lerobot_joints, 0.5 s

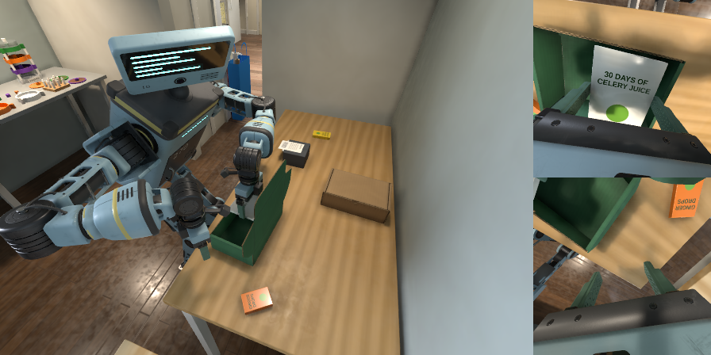R joints 152 76 -116 122 -81 89 -5, 412 -372 142, 0 1 -100, 76 -65 -1, 74. L joints 124 -11 -91 71 -86 89 -103, 464 -145 108, -1 0 -100, 8 100 -1, 105. Torso joints 352. Base. Camera 739 -681 780, -27 69 -67, 93 37 1
{"right_j1.pos": 151.9, "right_j2.pos": 75.8, "right_j3.pos": -115.8, "right_j4.pos": 122.2, "right_j5.pos": -81.1, "right_j6.pos": 89.5, "right_j7.pos": -4.7, "right_grip.pos": 67, "left_j1.pos": 124.0, "left_j2.pos": -11.3, "left_j3.pos": -91.5, "left_j4.pos": 71.0, "left_j5.pos": -86.1, "left_j6.pos": 88.7, "left_j7.pos": -102.5, "left_grip.pos": 95, "t1.pos": 351.8, "forward.pos": 0.0, "left.pos": 0.0, "turn_left.pos": 0.0}

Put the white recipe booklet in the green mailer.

{"right_j1.pos": 151.9, "right_j2.pos": 75.8, "right_j3.pos": -115.7, "right_j4.pos": 122.3, "right_j5.pos": -81.1, "right_j6.pos": 89.5, "right_j7.pos": -4.6, "right_grip.pos": 67, "left_j1.pos": 117.0, "left_j2.pos": -11.5, "left_j3.pos": -96.9, "left_j4.pos": 69.7, "left_j5.pos": -91.3, "left_j6.pos": 82.3, "left_j7.pos": -102.9, "left_grip.pos": 93, "t1.pos": 351.8, "forward.pos": 0.0, "left.pos": 0.1, "turn_left.pos": 0.0}
